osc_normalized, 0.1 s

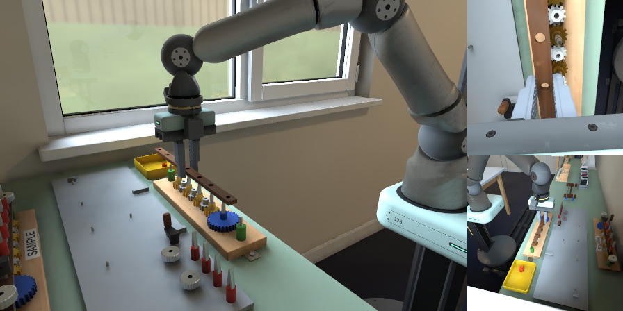R 606 -229 898, 0 0 -100, -100 -1 0, 17. Camera 863 333 1143, -52 -79 -33, -84 55 0

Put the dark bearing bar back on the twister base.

[-0.028, 0.015, -0.033, 0.000, 0.000, 0.000, 1.00]
